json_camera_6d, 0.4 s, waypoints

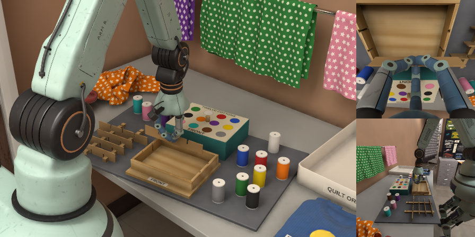R -15 50 1360, 2 85 53, -47 -47 75, 0, tips 0 -6 146, 6 3 146, -9 6 147. Base. Camera 1603, 0 -86 -50
{"arm": {"position": [-0.015, 0.050, 1.360], "rotation": [-0.882, 0.263, -0.392, -0.472, -0.465, 0.749], "gripper": 0.000, "thumb": [0.000, -0.006, 0.146], "index": [0.006, 0.003, 0.146], "middle": [-0.009, 0.006, 0.147]}, "base": [0.000, 0.000, 0.000]}

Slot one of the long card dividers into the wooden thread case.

{"arm": {"position": [0.004, 0.068, 1.346], "rotation": [-0.885, 0.269, -0.380, -0.464, -0.462, 0.756], "gripper": 0.003, "thumb": [0.000, 0.007, 0.139], "index": [-0.009, -0.006, 0.135], "middle": [0.008, -0.005, 0.135]}, "base": [0.000, 0.000, 0.000]}
